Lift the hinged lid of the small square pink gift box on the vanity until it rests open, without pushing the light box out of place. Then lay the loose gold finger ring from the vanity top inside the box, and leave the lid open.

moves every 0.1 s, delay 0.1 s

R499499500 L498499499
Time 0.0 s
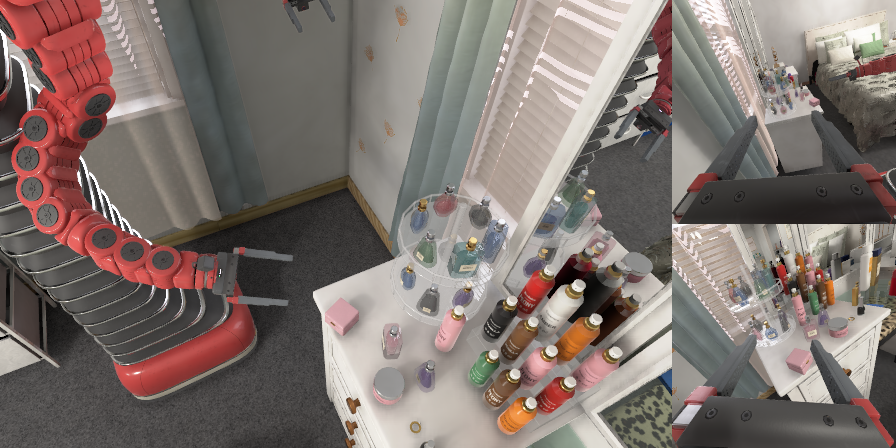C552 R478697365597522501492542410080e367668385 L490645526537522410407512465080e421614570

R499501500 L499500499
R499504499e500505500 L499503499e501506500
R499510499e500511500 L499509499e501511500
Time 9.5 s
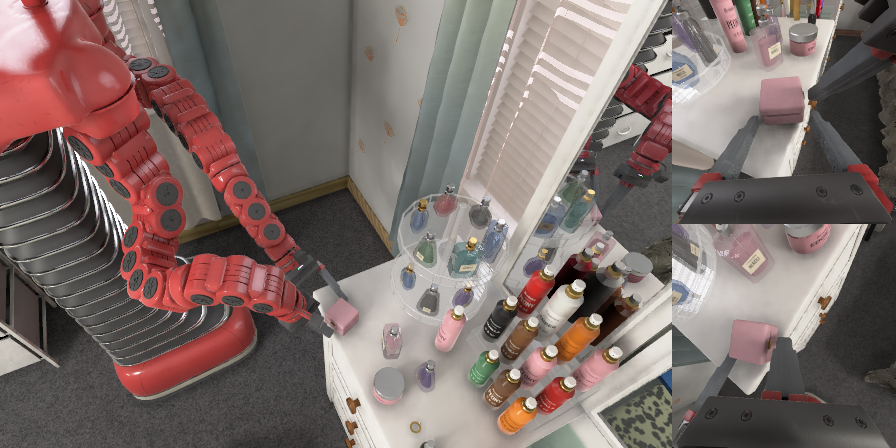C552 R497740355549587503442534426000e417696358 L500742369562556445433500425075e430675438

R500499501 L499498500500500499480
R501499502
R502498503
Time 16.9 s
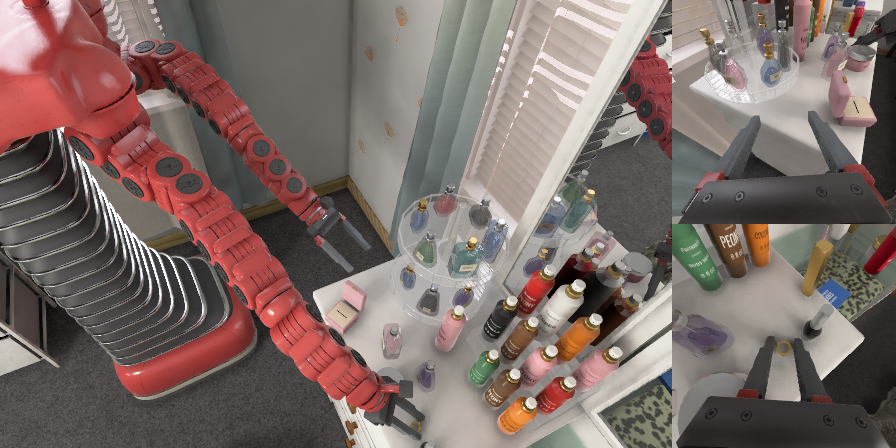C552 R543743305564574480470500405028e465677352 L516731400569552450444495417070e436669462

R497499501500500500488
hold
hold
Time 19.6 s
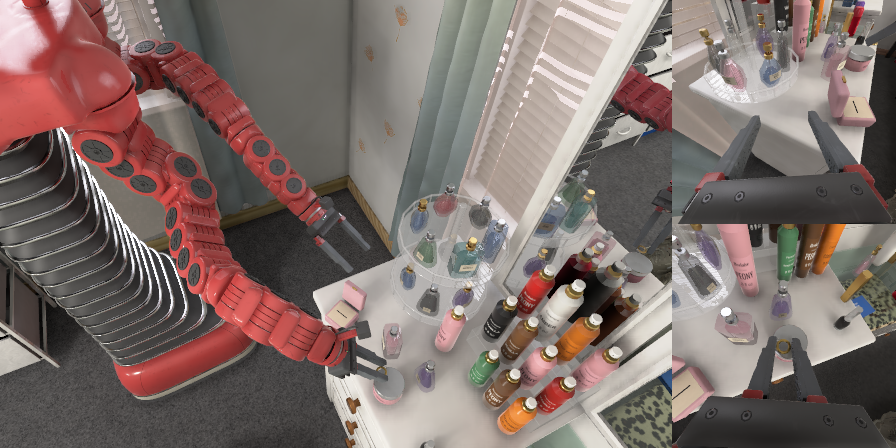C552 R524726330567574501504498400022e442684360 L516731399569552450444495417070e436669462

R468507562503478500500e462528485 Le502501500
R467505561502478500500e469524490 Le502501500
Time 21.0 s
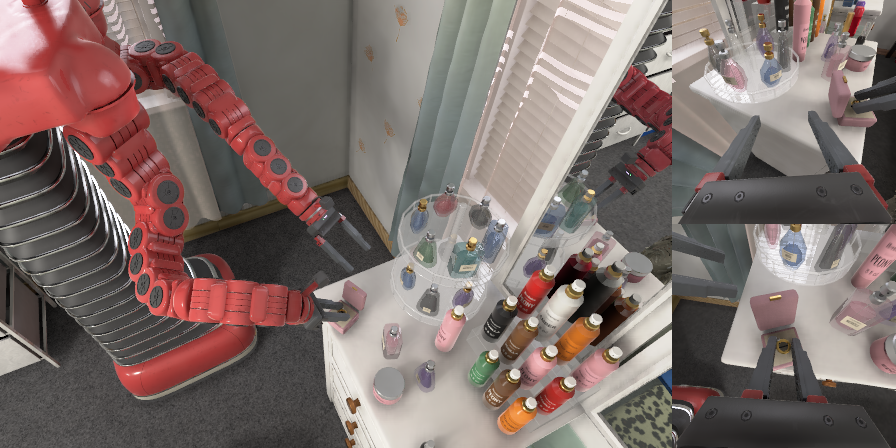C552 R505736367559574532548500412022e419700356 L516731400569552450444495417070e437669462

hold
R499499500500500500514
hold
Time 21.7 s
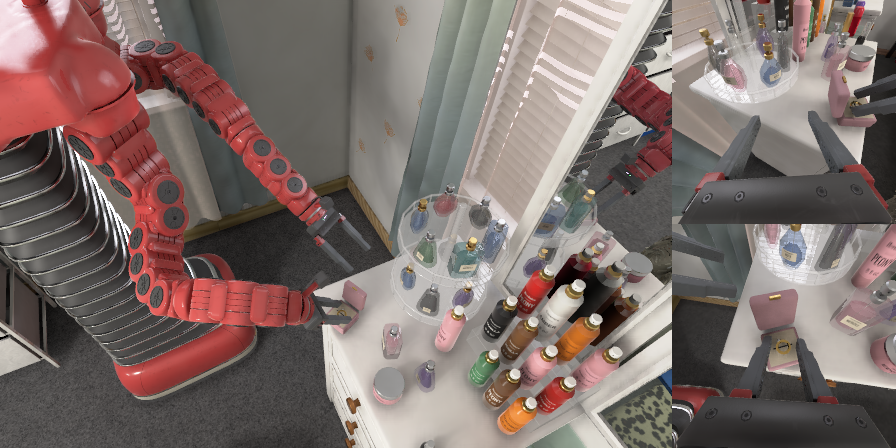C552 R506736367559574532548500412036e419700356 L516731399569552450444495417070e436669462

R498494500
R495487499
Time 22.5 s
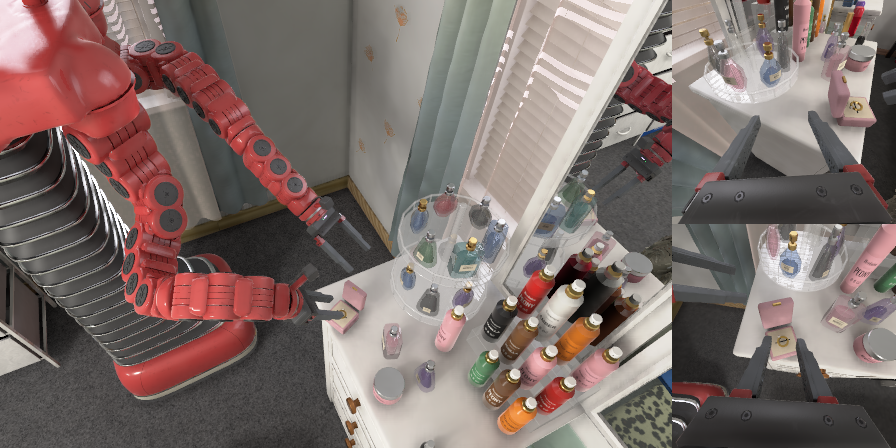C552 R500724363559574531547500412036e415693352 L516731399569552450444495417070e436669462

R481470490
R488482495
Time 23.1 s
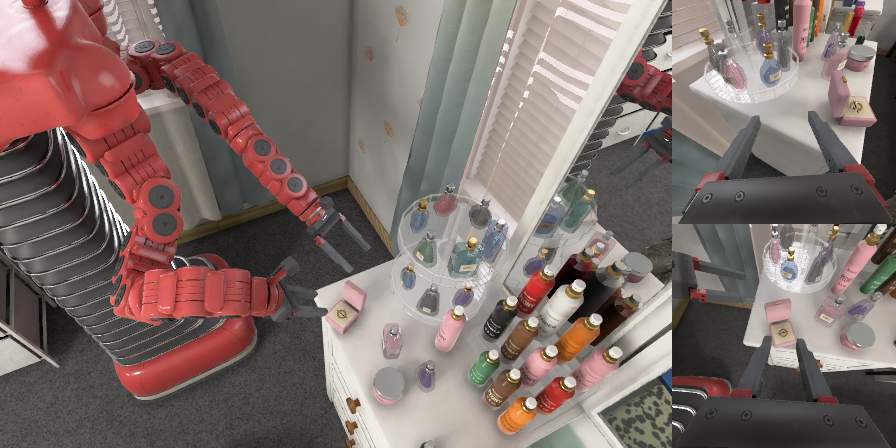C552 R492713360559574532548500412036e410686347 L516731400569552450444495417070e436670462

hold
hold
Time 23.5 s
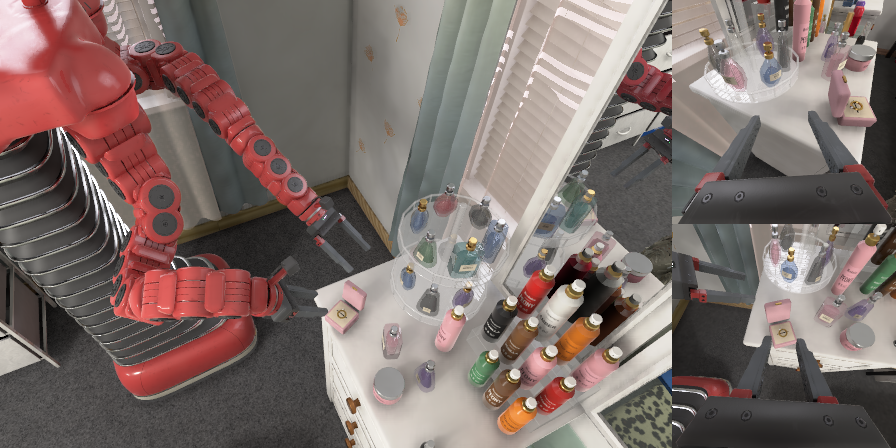C552 R492713360559574532548500412036e410686347 L516731400569552450444495417070e436670462

hold
hold
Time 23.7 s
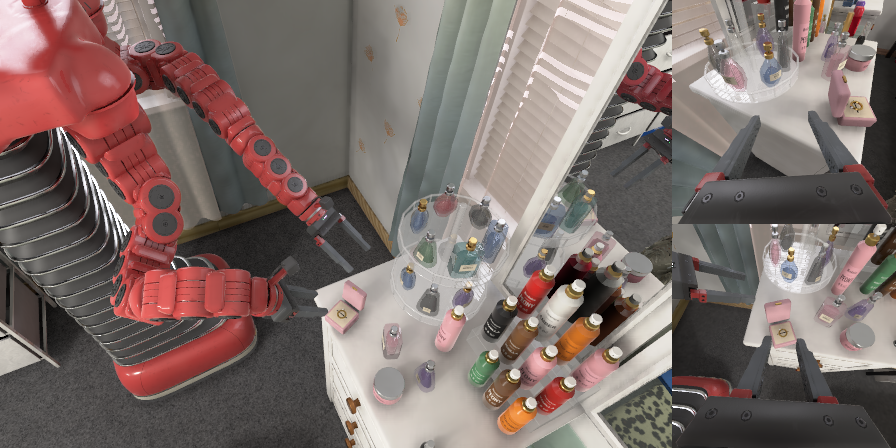C552 R492713360559574532548500412036e410686347 L516731400569552450444495417070e436670462

hold
hold
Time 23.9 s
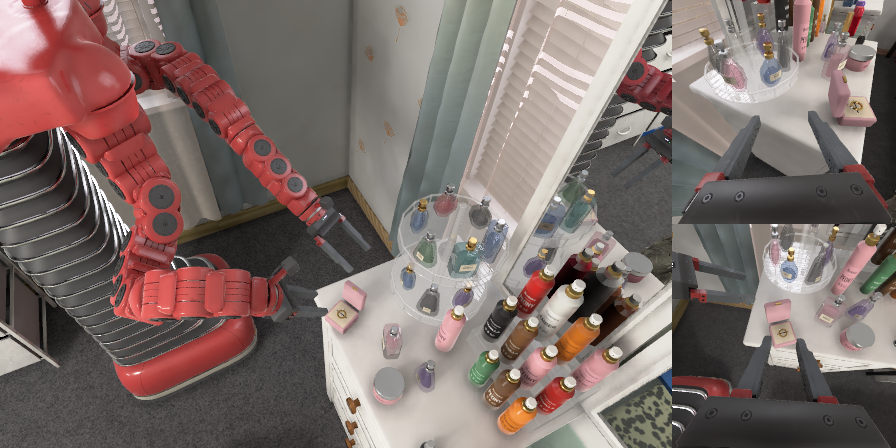C552 R492713360559574532548500412036e410686347 L516731400569552450444495417070e436670462

done
